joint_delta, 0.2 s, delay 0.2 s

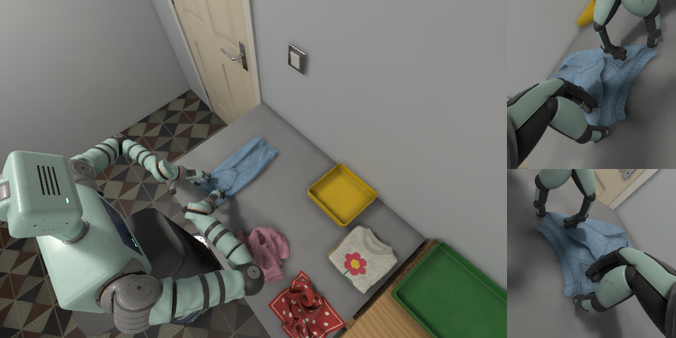R joints 60 38 -75 124 46 -92 99, 395 -9 14, 6 2 -100, 88 47 6, 33, tips 13 17 105, 18 62 105, 3 62 105. L joints 36 52 -55 133 42 -87 83, 397 116 14, 8 -3 -100, -92 38 -8, 33, tips 13 -17 104, 18 -62 105, 4 -62 105. Torso joints 223. Base. Camera 354 -458 983, 23 42 -88, 76 -64 -11

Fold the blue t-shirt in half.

R501499500497502502498478t501518496i500489498m500493498 L502499500497501501499477t501481496i500512498m500507499 B500500500
